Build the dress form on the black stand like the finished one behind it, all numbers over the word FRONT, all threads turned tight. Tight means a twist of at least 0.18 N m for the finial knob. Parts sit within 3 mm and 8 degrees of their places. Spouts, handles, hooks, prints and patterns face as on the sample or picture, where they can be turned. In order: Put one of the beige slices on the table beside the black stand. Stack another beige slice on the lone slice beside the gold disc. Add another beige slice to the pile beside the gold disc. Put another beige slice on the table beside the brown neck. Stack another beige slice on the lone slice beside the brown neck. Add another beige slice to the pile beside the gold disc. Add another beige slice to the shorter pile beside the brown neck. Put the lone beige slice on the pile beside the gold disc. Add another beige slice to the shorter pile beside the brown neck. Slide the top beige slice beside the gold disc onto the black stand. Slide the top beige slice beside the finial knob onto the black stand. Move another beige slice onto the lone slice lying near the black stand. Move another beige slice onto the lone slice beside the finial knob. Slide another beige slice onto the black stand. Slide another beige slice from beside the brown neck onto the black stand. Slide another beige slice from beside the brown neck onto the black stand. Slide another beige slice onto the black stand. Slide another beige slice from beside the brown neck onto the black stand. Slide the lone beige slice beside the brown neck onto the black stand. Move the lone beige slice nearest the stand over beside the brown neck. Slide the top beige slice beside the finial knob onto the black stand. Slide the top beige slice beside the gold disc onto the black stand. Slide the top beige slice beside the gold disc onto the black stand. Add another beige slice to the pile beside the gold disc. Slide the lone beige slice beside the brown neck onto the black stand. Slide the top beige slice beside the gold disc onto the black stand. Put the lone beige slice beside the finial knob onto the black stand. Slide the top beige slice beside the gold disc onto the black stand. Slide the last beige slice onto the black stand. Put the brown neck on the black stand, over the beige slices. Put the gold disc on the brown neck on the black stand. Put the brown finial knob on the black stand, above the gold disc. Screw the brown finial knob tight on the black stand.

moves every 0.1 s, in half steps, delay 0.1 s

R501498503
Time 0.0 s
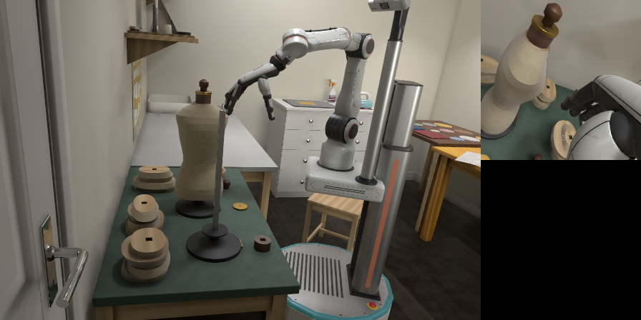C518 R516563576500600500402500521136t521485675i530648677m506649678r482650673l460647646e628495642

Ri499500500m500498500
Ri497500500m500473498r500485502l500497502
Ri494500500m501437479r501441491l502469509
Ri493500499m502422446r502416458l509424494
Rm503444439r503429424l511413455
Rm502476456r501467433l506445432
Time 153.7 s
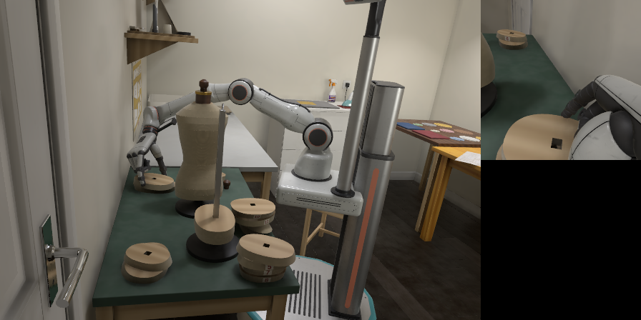C518 R424640589535590475452495413073t522502677i522630678m509562599r486557589l470556580e508548617

R503460497m500500496r499501496l500501497
R506424485500506500500m500500496r499501496l500501497
R509400471503510499500m500500496r500501496l500501497
R509394459504512500500m500500496r500501496l500501497
R510396450504514500500
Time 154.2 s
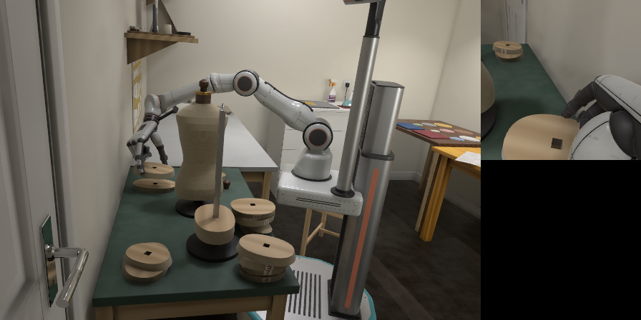C518 R425624585534590474447496415073t522502677i521630678m509562592r486558583l470558575e512539615

R511400448503516499500m500501497r499502498l500501498
R511400448503516499500
R509400448503516499500
R504402448503516499500t501544497m500501500r500502499l500501499
R502400448503516499500
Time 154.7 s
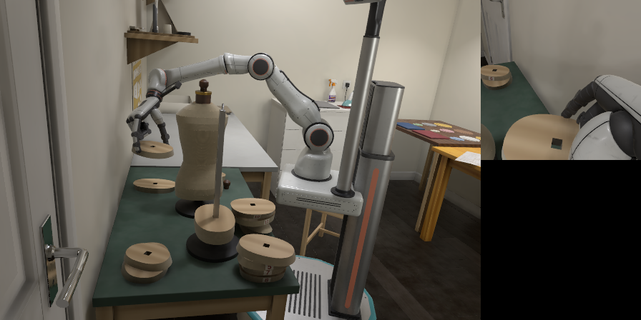C518 R426600572531591473436499423073t522502677i521630678m509563589r486559580l469559573e524521608

R503400446502516501500
R503402446502516501500
R503402446500516500500
R506402445500518500500
R510404444502518501500
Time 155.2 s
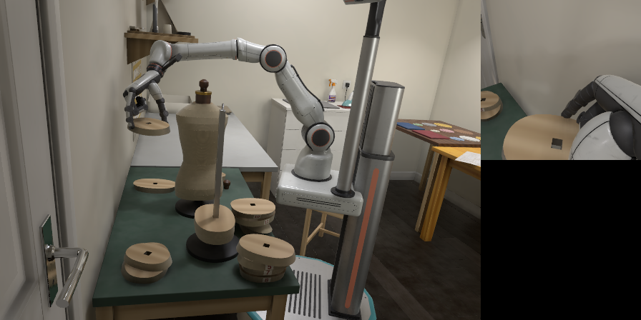C518 R426574557528591470425501434074t522502677i521630678m509564589r486561579l469560572e534513601

R518408441502518501500
R526412435502520501500
R540420434501520503500
R553428432501520503500
R566440433499520502500
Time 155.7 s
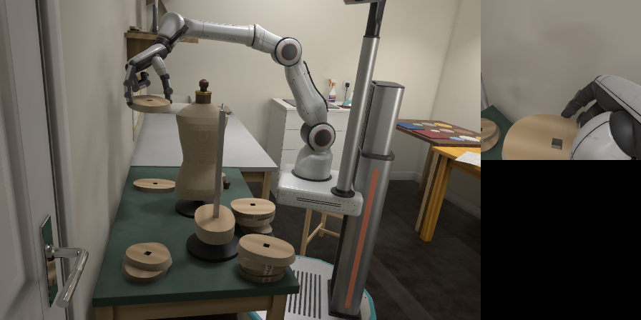C518 R433549538521592468413502450074t521502677i521630678m509564589r486561579l469560572e545506595

R575446432500520500500
R580454434500520500500
R581460436499520502500
R585464438499520502500
R590466437499520502500
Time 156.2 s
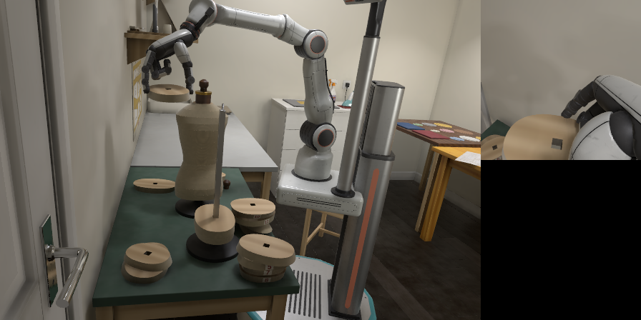C518 R450538521514592464406502467074t521502677i521630678m509564589r486561579l469560572e567497594

R590468437497520501500
R590470437497518503500
R591474438497518503500
R591478440495518502500
R593486439495520502500
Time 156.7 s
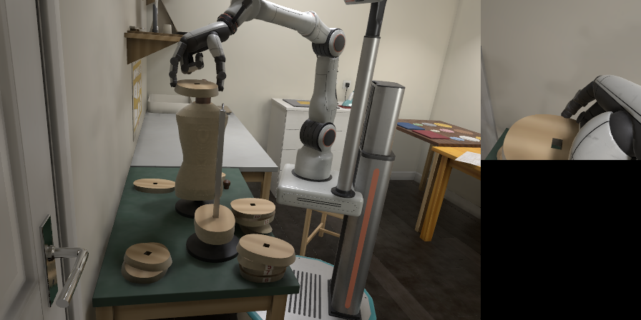C518 R476530501503592461401497487074t521502677i521630678m509564589r486561579l469560572e584495599

R591492440495518502500
R573506453497514503500
R550520468497510501500
R525526486
R510522497
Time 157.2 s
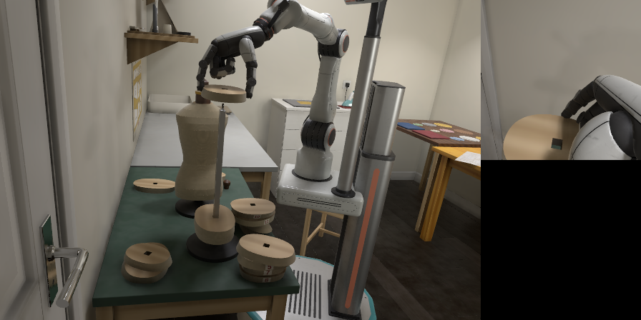C518 R494531488494590458400493501074t521502677i521630678m509564589r486561579l469560572e590494604

R501512503
Rt503544497
R499498504
hold
hold
